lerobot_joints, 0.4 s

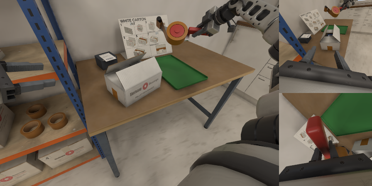R joints 116 77 -106 46 -66 57 88, 518 -686 250, 77 -4 -64, -51 57 -65, 22. L joints 69 44 -59 107 97 -43 142, 496 16 246, 32 -87 -36, -92 -21 -33, 62. Torso joints 326. Base. Head -34 41. Camera 110 -47 427, 62 -42 -66, -56 -83 0
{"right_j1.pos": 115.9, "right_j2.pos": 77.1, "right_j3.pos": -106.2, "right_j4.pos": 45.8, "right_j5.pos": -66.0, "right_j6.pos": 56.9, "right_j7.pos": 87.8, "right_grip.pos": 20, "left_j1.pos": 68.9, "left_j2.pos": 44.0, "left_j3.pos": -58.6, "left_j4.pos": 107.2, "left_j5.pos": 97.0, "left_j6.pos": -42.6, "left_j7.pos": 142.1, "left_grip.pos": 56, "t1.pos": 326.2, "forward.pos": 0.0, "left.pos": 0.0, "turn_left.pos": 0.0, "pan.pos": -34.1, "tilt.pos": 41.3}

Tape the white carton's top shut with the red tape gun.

{"right_j1.pos": 114.9, "right_j2.pos": 72.3, "right_j3.pos": -103.1, "right_j4.pos": 40.3, "right_j5.pos": -63.8, "right_j6.pos": 55.9, "right_j7.pos": 69.6, "right_grip.pos": 0, "left_j1.pos": 70.9, "left_j2.pos": 38.2, "left_j3.pos": -62.6, "left_j4.pos": 104.3, "left_j5.pos": 92.3, "left_j6.pos": -39.5, "left_j7.pos": 148.8, "left_grip.pos": 61, "t1.pos": 325.3, "forward.pos": 0.0, "left.pos": 0.0, "turn_left.pos": 0.0, "pan.pos": -34.1, "tilt.pos": 41.3}
